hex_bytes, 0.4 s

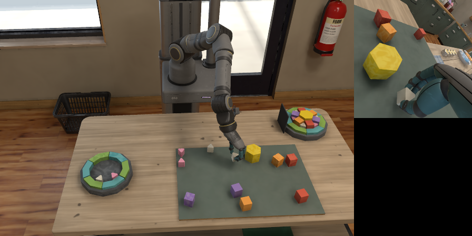R 214 921 843, -4 100 8, 55 9 -83, 18, tips 12 23 104, 21 53 106, 6 54 105. Base. Camera 974, -1 66 76, 100 1 0

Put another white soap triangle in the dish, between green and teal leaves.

32E58476C7DC826A7DF63800800800800800800800800800800800800
